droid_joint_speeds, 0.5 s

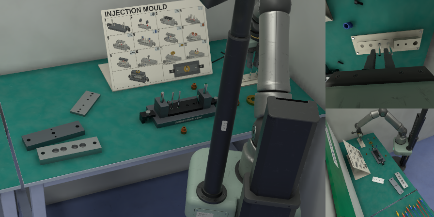R joints -7 41 -7 85 6 54 -31, 632 19 76, 1 0 -100, 48 -88 1, 19. Torso joints 470. Base. Camera -1151 245 1173, 79 5 -61, 11 -99 7

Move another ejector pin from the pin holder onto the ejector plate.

[-0.01, -0.08, 0.00, 0.00, -0.01, 0.08, 0.02, 1.00, 0.000, 0.000, 0.000, 0.000]
